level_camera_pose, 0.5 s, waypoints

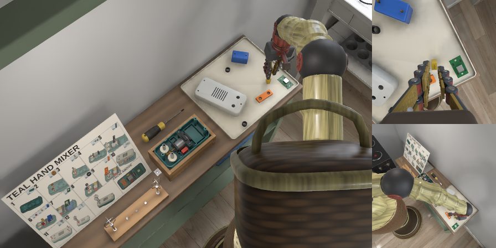R 320 1355 833, 0 100 1, 97 0 23, 16. Base. Camera 1439, -1 91 41, 100 1 0
R580839458500600501597500523016 B500500500

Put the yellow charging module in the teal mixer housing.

R580847458500600501597500523026
